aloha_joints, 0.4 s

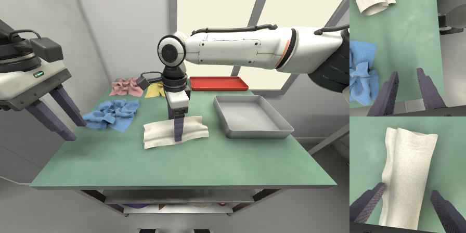R joints 109 11 -99 86 108 -86 -30, 448 1 30, 0 0 -100, 97 23 0, 97. L joints 126 61 -99 117 116 -103 -33, 360 270 117, 0 0 -100, -100 0 0, 38. Torso joints 202. Base. Head 0 43. Camera 153 0 356, 73 0 -68, 0 -100 0
[2.201, 1.072, -1.722, 2.040, 2.021, -1.789, -0.578, 0.30, 1.894, 0.190, -1.724, 1.505, 1.892, -1.508, -0.521, 0.76, 0.202, 0.000, 0.000, 0.000, 0.000, 0.749]

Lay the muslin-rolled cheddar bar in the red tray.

[2.201, 1.072, -1.722, 2.039, 2.021, -1.789, -0.578, 0.30, 1.890, 0.185, -1.725, 1.490, 1.889, -1.509, -0.529, 0.71, 0.202, 0.000, 0.000, 0.000, 0.000, 0.749]
